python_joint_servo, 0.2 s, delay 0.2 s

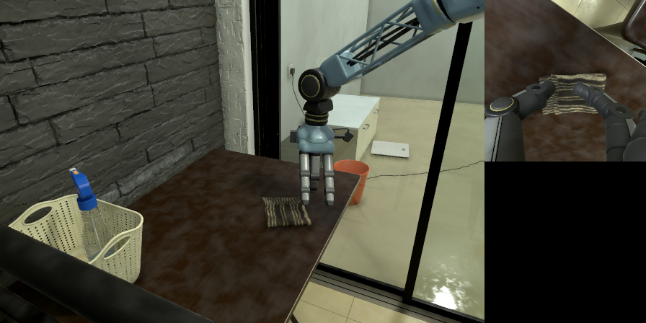R joints 23 70 9 55 -6 54 -133, 909 -271 812, 4 4 -100, -46 89 2, 26, tips 0 -27 175, 30 125 157, 0 22 178, -30 125 156. Torso joints 547. Camera 632 565 1299, 46 -78 -43, -87 -49 -5
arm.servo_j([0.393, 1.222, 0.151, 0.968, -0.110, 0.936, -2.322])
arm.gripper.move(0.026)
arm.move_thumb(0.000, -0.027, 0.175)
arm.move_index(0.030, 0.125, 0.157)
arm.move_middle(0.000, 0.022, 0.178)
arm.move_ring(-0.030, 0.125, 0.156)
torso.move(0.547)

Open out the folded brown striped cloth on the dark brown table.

arm.servo_j([0.382, 1.402, 0.180, 0.647, -0.121, 1.104, -2.419])
arm.gripper.move(0.009)
arm.move_thumb(0.000, -0.019, 0.176)
arm.move_index(0.030, 0.125, 0.156)
arm.move_middle(0.000, 0.015, 0.178)
arm.move_ring(-0.030, 0.124, 0.156)
